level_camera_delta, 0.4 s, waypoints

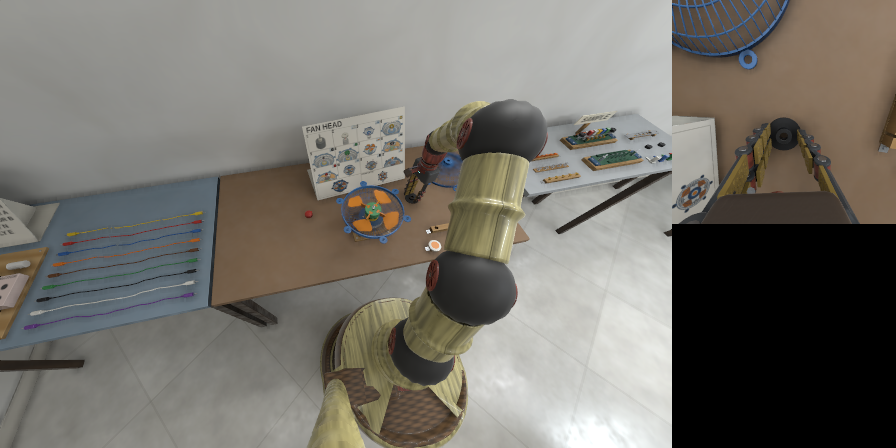R 333 766 605, -1 100 1, 40 1 -92, 42. Base. Camera 791, 0 86 51, 100 0 0

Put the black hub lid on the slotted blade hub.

R500500500499500500475 B500501500
